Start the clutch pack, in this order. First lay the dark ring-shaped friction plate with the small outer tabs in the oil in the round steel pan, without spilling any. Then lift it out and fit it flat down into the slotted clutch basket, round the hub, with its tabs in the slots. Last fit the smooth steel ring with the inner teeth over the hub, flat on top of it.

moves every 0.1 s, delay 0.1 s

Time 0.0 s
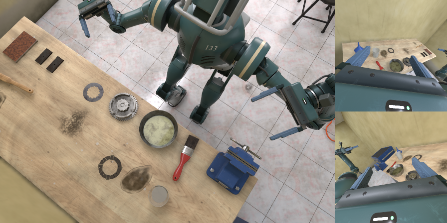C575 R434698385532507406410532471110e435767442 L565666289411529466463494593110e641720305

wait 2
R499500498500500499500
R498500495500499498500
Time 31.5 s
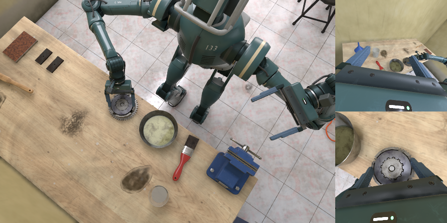C575 R442772331500582443400499500102e416725432 L565666289411529466463494593110e640721304

hold
hold
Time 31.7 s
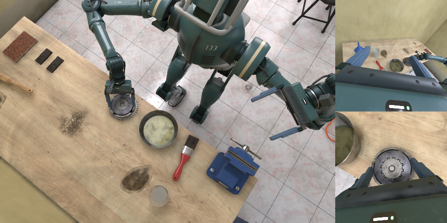C575 R442772331500582443400499500108e416725432 L565666289411529466463494593110e640721304

hold
hold
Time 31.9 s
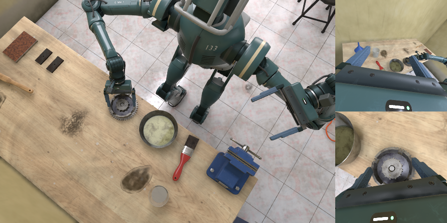C575 R442772331500582443400499500110e416725432 L565666289411529466463494593110e640721304

hold
R500496500
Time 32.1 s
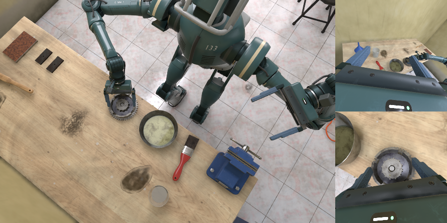C575 R442772331500582443400499500110e416725432 L565666289411529466463494593110e640721304

R500491502
R500483506
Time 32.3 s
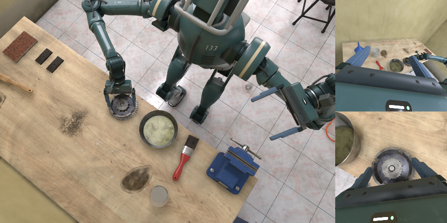C575 R442772331500582443400499500110e416725432 L565666289411529466463494593110e640721304

R500476511
R500468518e501483518
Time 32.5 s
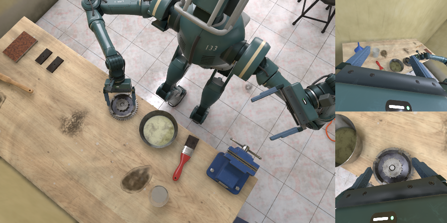C575 R442768332500582443400499500110e416723433 L565666289411529466463494593110e640721304

R500465523e503483522
R500466524
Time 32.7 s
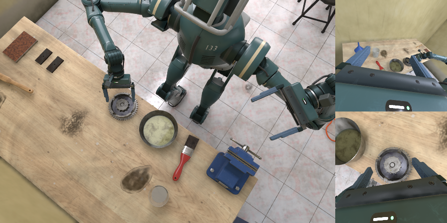C575 R442762335500582443400499500110e416720436 L565666289411529466463494593110e640721304

R500471522
R500478517
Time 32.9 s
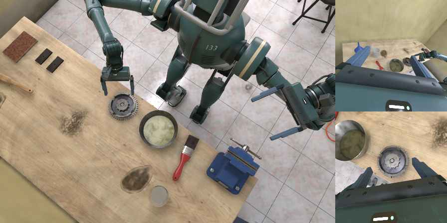C575 R442754341500582443400500500110e417717442 L566666289411529466463494593110e640721304

R500486511
R500493505
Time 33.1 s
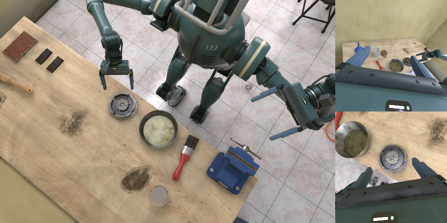C575 R442749345500582443400500500110e418716445 L565666289411529466463494593110e640721304

hold
hold
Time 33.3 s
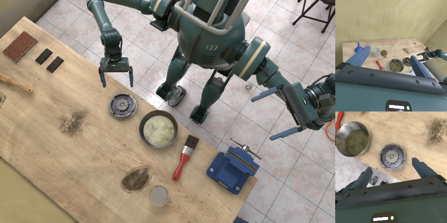C575 R442747346500582443400500500110e418716446 L565666289411529466463494593110e640721304

hold
hold
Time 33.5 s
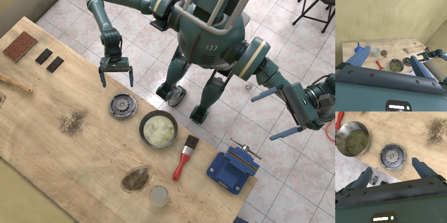C575 R442747346500582443400500500110e418716446 L565666289411529466463494593110e640721304

hold
hold
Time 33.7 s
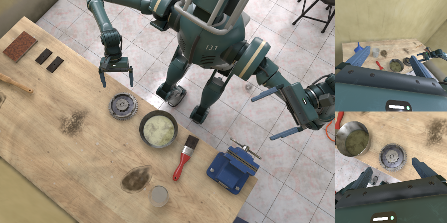C575 R442747346500582443400500500110e418716446 L565666289411529466463494593110e640721304

hold
hold
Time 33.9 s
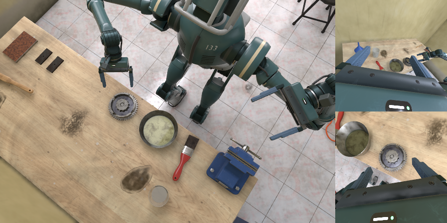C575 R442747346500582443400500500110e418716446 L565666289411529466463494593110e640721304

hold
hold
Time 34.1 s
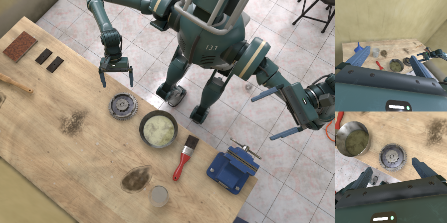C575 R442747346500582443400500500110e418716446 L565666289411529466463494593110e640721304

hold
hold
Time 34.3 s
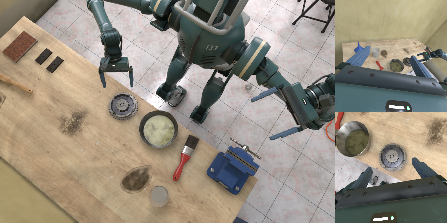C575 R442747346500582443400500500110e418716446 L565666289411529466463494593110e640721304

hold
hold
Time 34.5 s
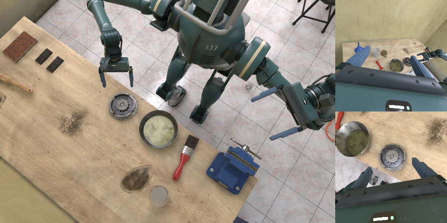C575 R442747346500582443400500500110e418716446 L565666289411529466463494593110e640721304

hold
hold
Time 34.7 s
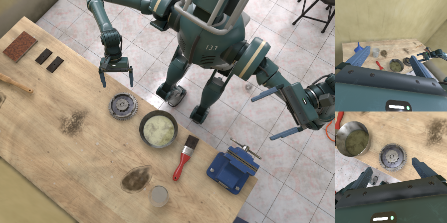C575 R442747346500582443400500500110e418716446 L565666289411529466463494593110e640721304

done
